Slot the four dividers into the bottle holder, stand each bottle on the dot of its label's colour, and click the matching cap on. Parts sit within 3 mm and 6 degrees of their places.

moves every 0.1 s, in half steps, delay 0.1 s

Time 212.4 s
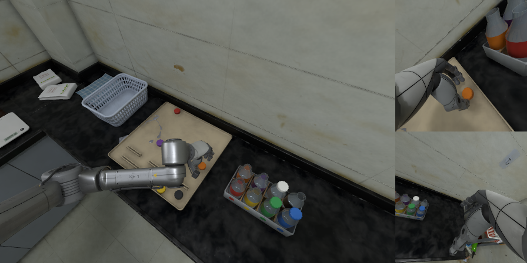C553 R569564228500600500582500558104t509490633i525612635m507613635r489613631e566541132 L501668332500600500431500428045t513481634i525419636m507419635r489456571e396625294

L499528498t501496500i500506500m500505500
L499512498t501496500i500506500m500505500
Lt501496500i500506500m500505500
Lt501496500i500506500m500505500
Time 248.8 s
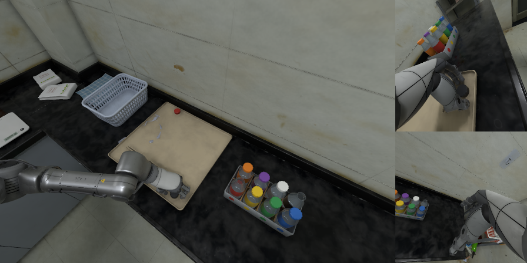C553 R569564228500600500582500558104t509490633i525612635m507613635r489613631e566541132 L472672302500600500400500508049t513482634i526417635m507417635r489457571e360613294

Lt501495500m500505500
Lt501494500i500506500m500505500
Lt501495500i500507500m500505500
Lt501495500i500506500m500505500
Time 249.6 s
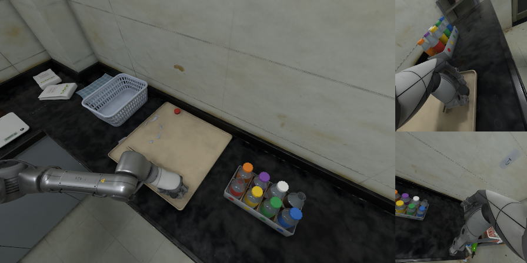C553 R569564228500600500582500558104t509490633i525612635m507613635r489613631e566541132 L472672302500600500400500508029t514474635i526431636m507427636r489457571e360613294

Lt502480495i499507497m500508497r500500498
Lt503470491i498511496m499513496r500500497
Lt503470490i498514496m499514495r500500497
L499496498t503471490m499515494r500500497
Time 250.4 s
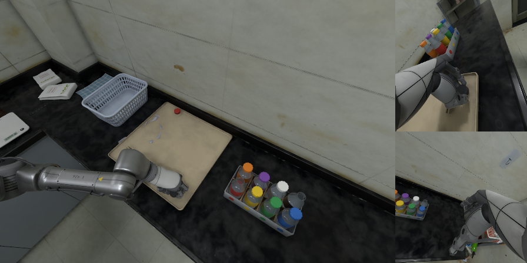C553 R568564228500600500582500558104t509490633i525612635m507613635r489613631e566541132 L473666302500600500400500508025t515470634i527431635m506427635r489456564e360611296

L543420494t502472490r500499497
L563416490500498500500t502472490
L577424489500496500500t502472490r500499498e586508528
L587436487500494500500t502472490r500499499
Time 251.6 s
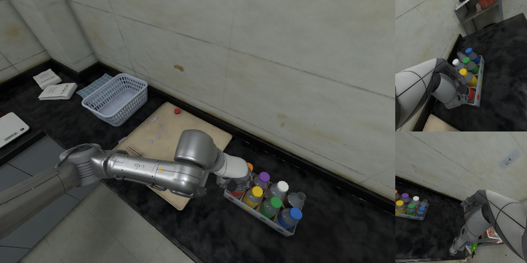C553 R569564228500600500582500558104t509490633i525612635m507613635r489613631e566541132 L529633295501600499400501494025t515470634i527431635m506427635r489454560e420611304

L606478484501490497500t502472490
L606480484499490498500t502472490
L604482487501490497500t502472490
L604486487500492496500t502472490
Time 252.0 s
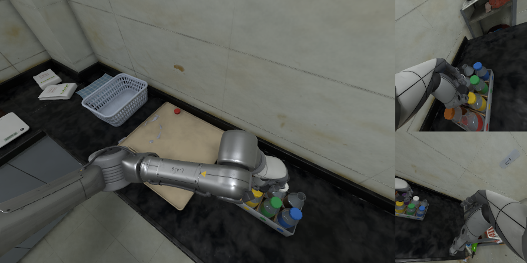C553 R569564228500600500582500558104t509490633i525612635m507613635r489613631e566541132 L553629292501600498401500487025t515470634i527432635m506427635r489454560e443606298

L606494486500492496500t502472490
L602502486t502472491
L585516488503496497500t502472491
L564526492503496497500t502472491
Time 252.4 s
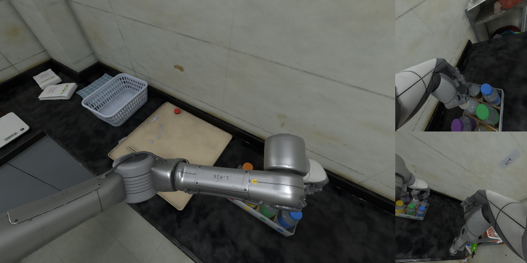C553 R569564227500600500582500558104t509490633i525612635m507613635r489613631e566541132 L575630289501600498401501483025t515470634i527432635m506427635r489454560e462599288

L535532497t502472490
L511530500500498496500t502472490i497513496
L499518503t502472490
Lt502472490
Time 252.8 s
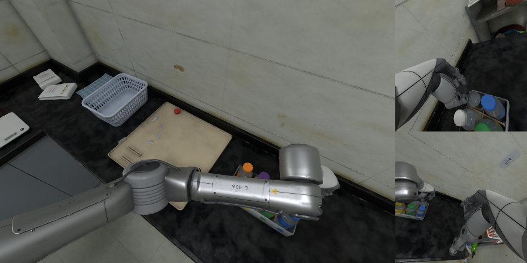C553 R569564227500600500582500558104t509490633i525612635m507613635r489613631e566541132 L580635289502600498402502482025t515470634i526432635m506427635r489454560e466599284

Lt502472491
Lt502472491
Lt502472490
Lt501472490
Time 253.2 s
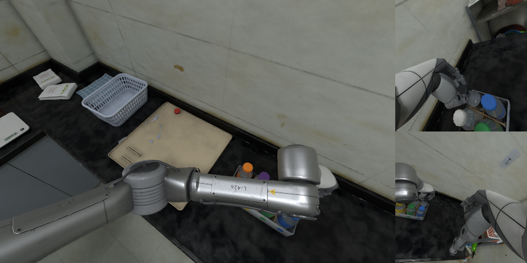C553 R569564227500600500582500558104t509490633i525612635m507613635r489613631e566541132 L580635289503600498402503482025t515470634i526432635m506427635r489454560e466599284

Lt501472490
L494498502t501472490
Lt501472490
Lt501472490
Lt501472490
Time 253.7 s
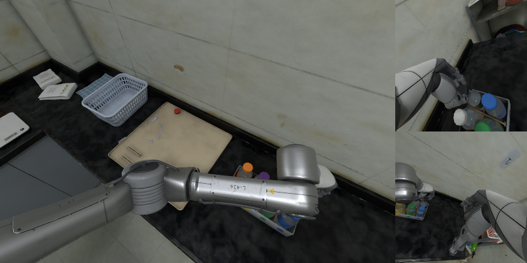C553 R569564227500600500582500558104t509490633i525612635m507613635r489613631e566541132 L580636289503600498402503482025t515470634i526432635m506427635r489454560e465599284

Lt501472490
L497504497t501472490
L496516495t501472490
L496520495t501472490
L497514497t501472490
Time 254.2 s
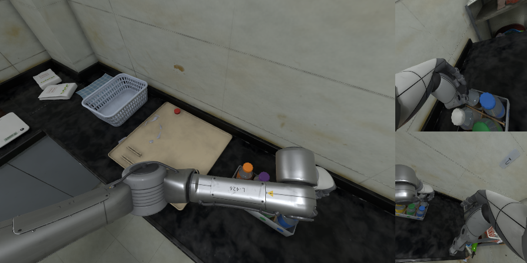C553 R569564227500600500582500558104t509490633i525612635m507613635r489613631e566541132 L579639288503600498402503482025t515470634i526432635m506427635r489454560e465601283

L497508499t501472490
L497510499t501472490
L497512499t501472490
L497514499t501472490
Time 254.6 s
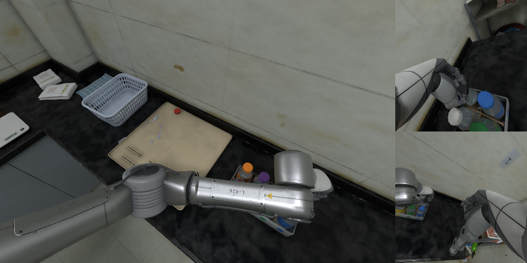C553 R569564227500600500582500558104t509490633i525612635m507613635r489613631e566541132 L580641288503600498402503482025t515470634i526432635m506427635r489454560e465602283

L496516500t501472490
L496516500t501472490
L496514500t500473490
Lt500473491
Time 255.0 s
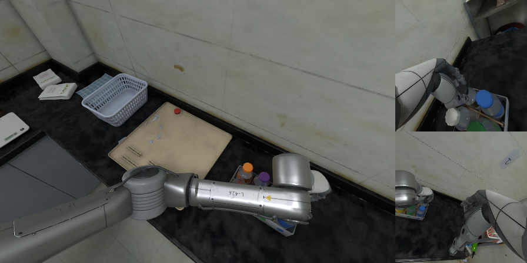C553 R568563227500600500582500558104t509490633i525612635m507613635r489613631e566541132 L579643288503600498402503482024t515470634i526432635m506427635r489454560e465603282

Lt500473491
Lt500473491m500516494
Lt500472491
L496508500t500486496i498507498m500508497
L496502500t500499500i500500501m499500500
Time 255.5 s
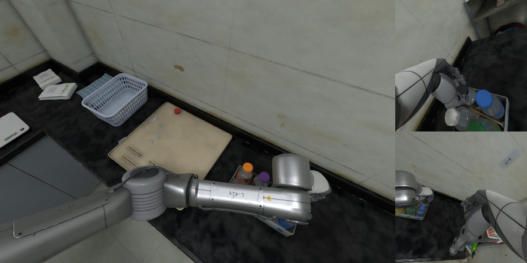C553 R569564227500600500582500558104t509490633i525612635m507613635r489613631e566541132 L580643288503600498402503482025t515471634i526432635m506427635r489454560e465603282

L496500500t500501500i500499500m500499500
hold
Li500499499m500499500
Lt500500499i500499500m500499500
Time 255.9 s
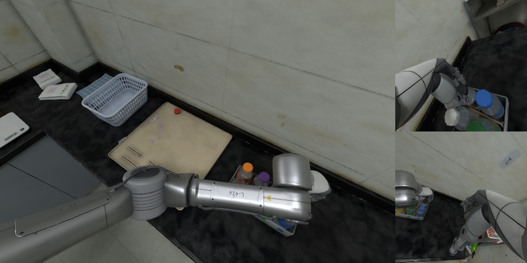C553 R569564227500600500582500558104t509490633i525612635m507613635r489613631e566541132 L580643288503600498402503482029t515473634i526430635m506425635r489454560e465603282

Lt499504500i500495500m500495500
Lt499508500i499488500m501491500r500502505
Lt498509500i499488500m501490500r500501506
Lt499506500m500495500r500501506
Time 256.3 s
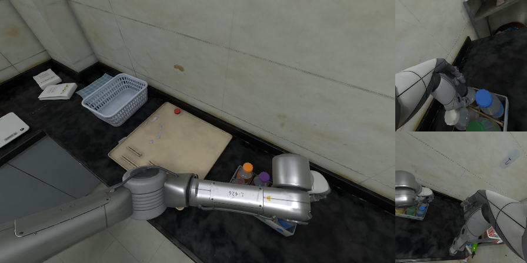C553 R569564227500600500582500558104t509490633i525612635m507613635r489613631e566541132 L579643288503600498402503482046t514480634i525419635m507416635r489455565e465603282

L497488499m500499500r500501506
L497474499m500502500
L490460508r500501503
L478448520500498500500m500501500
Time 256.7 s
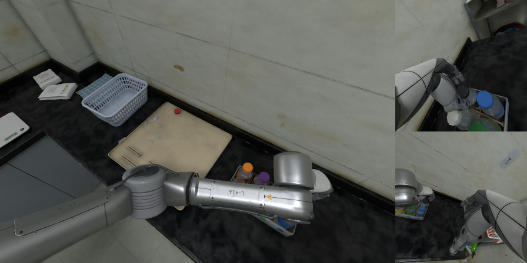C553 R569564227500600500582500558104t509490633i525612635m507613635r489613631e566541132 L579639289503600498402503482050t513483634i525416635m507416635r489457571e464602283

L459448538500496500500
L439462558500492500500
L424478573501490502500
L419490579499488503500e437504548
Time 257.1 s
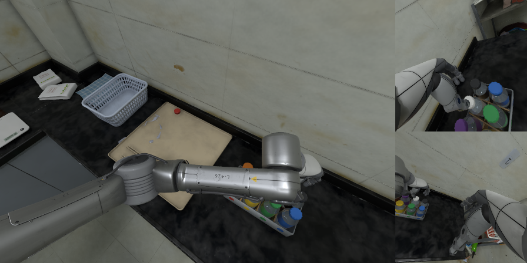C553 R569564227500600500582500558104t509490633i525612635m507613635r489613631e566541132 L565631302503600499403503476050t513483634i525416635m507416635r489457571e455602292

L419498577498486501500e436506545
L421504577500486500500
L421508577501486502500
L421508577499484503500
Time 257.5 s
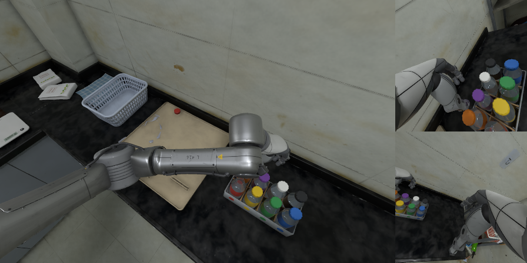C553 R569564228500600500582500558104t509490633i525612635m507613635r489613631e566541132 L551632317503600499406503467050t513483634i525416635m507416635r489457571e439604301

L421510577499482503500
L422512576501482502500
L422514576501482502500
L422516574501482502500
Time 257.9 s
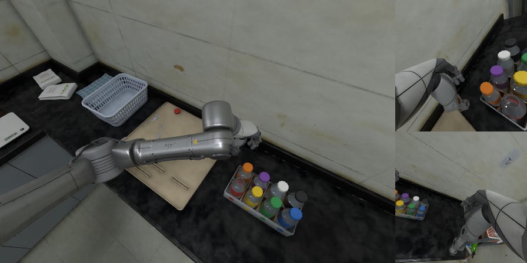C553 R569564228500600500582500558104t509490633i525612635m507613635r489613631e566541132 L534634333502600499411502454050t513483634i525416635m507416635r489457571e425606305

L422516574501480502500
L422516576501480502500
L424518575501482502500
L424518573501482502500
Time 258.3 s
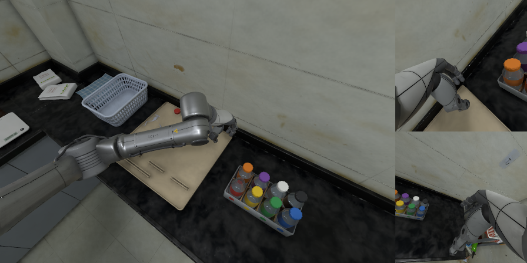C553 R569564228500600500582500558104t509490633i525612635m507613635r489613631e566541132 L517638350501600500418501442050t513483634i525416635m507416635r489457571e413607308

L424518573501480502500e454492509
L422516574500480500500
L422516574500482500500
L424518573501484502500
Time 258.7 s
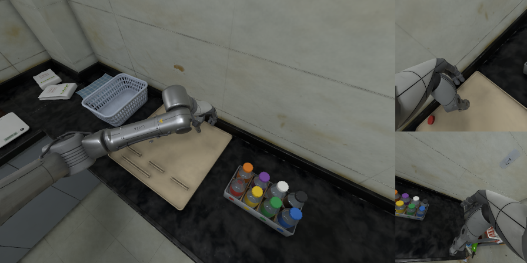C553 R569564228500600500582500558104t509490633i525612635m507613635r489613631e566541132 L500643366501600499427500431050t513483634i525416635m507416635r489457571e402605310

L425520572503484501500
L423520571503482501500
L423520571501484502500
L424520573501486502500
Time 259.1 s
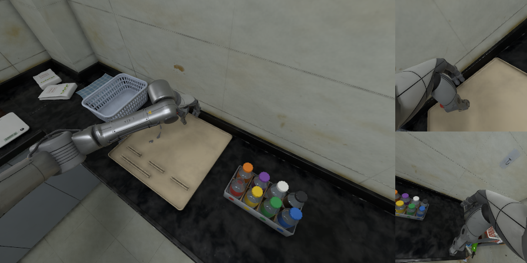C553 R569564228500600500582500558104t509490633i525612635m507613635r489613631e566541132 L484648382500600499436500423050t513483634i525416635m507416635r489457571e396604310

L425522572502486499500
L425524571502488499500
L431526564503490501500
L442526555503492501500
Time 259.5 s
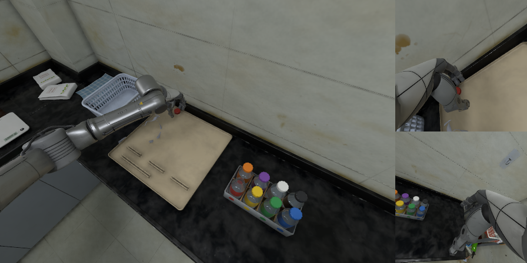C553 R568564228500600500582500558104t509490633i525612635m507613635r489613631e566541132 L466655400500600499444500417050t513483634i525416635m507416635r489457571e394602312

L458524540502494499500
L475520523502496499500
L486514508
hold
